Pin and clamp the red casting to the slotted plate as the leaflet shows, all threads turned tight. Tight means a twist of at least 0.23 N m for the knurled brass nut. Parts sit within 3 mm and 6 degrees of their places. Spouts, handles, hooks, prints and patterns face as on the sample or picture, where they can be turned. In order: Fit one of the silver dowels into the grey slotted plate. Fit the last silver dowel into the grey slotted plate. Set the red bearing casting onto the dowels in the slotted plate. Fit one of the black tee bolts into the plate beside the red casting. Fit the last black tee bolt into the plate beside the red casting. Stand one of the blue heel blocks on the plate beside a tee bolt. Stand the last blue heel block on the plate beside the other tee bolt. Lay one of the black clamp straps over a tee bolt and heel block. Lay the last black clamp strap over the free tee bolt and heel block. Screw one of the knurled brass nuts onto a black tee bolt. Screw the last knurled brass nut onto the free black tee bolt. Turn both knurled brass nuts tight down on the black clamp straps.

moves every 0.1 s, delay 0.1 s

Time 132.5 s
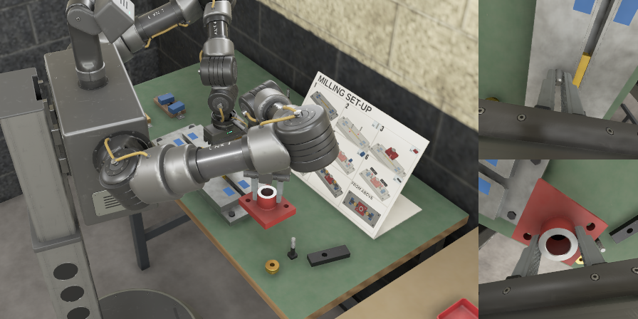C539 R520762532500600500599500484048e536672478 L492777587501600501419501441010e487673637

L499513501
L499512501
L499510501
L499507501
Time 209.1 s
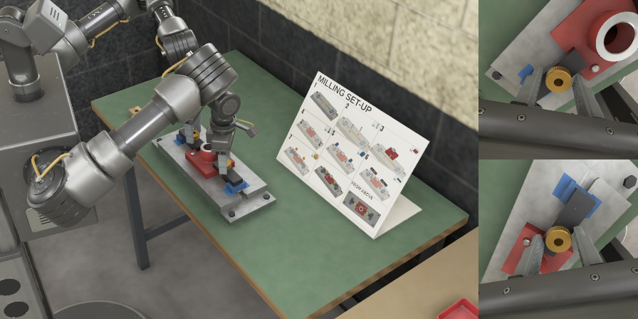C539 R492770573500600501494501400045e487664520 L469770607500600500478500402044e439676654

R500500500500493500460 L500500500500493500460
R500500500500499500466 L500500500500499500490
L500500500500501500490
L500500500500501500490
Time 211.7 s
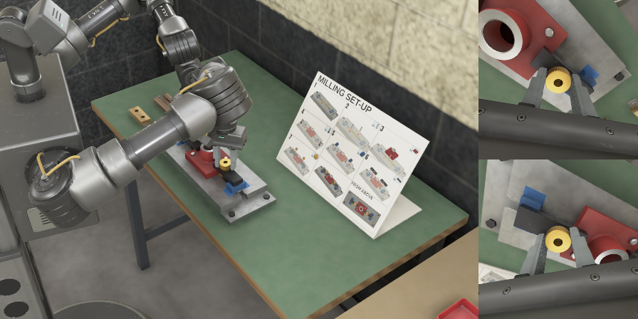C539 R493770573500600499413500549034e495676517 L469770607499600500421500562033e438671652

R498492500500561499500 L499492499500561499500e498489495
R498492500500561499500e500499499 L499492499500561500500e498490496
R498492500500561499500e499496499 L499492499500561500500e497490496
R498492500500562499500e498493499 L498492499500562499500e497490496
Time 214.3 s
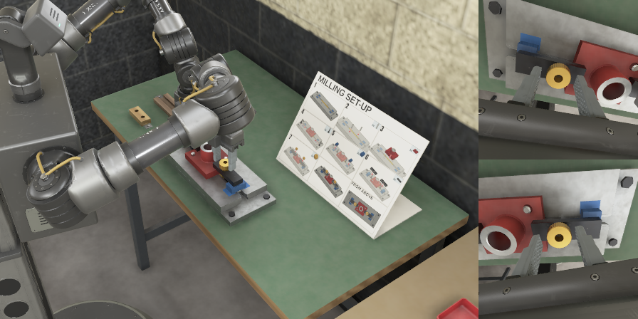C539 R492768573500600501571500430049e497679515 L468768606500600500560500420048e437661645

R501498500500499501500 L500497500500499500500
R500491500500496500500 L499490500500497500500
R499479500500492500500 L499478500500492500500
R498466500500487500500e490471497 L499466500500487500500
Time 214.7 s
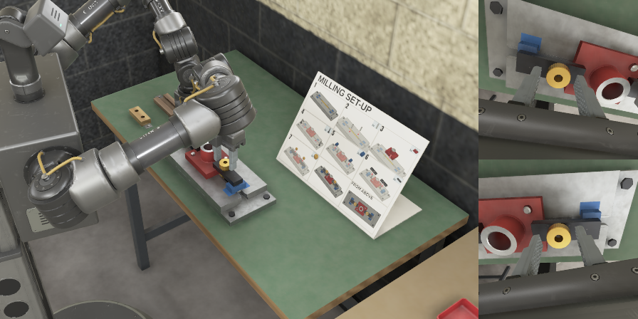C539 R493767573499600501572501431049e497678515 L469767606500600500561500421048e436660645

R499457500500483500540e486463497 L500457500500483500540
R499454499499482500540e483462497 L500454499500482500540
R500460499499484500540e482466497 L500460500500484500537
R500472500500489500531e484473498 L500473500500489500500
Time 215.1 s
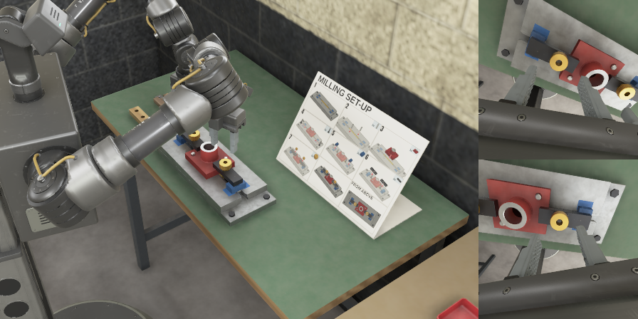C539 R492749573499600500587501451066e490662513 L469748606500600500578500438075e427648645

R500485500500494500500e490484499 L500486500500494500500
L501494500
hold
hold
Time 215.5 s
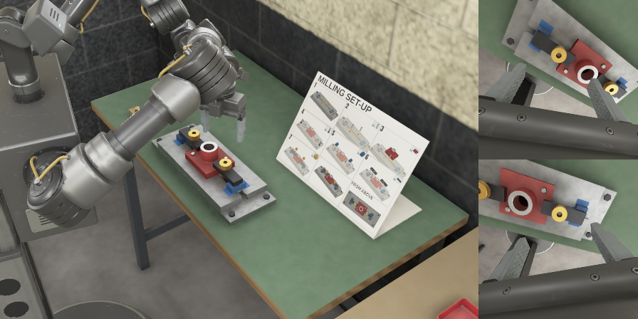C539 R492743573499600500591501458090e487658513 L469743607501600500583499444090e425646645

hold
hold
hold
hold
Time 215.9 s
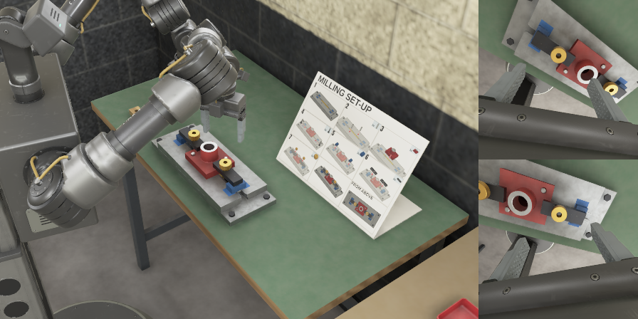C539 R492743573499600500591500458090e487658513 L469743607500600500583500444090e425646645

hold
hold
hold
hold
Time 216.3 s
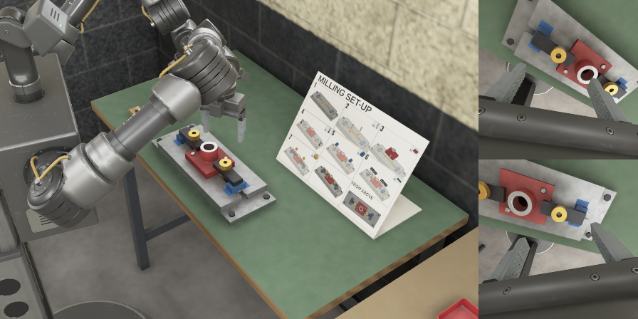C539 R492743573499600500591501458090e487658513 L469743607500600500583500444090e425646645

done
